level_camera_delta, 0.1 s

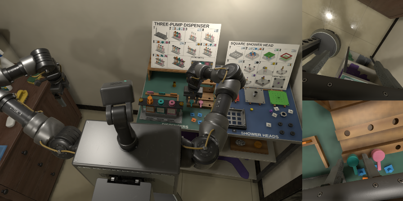R 195 1151 822, 0 100 0, 99 0 -16, 46. L -497 891 699, 0 100 0, -5 0 100, 110. Base. Camera 2057, -4 81 59, 100 6 0

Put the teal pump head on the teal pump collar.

R500499500500500500475 L500500500 B500500500
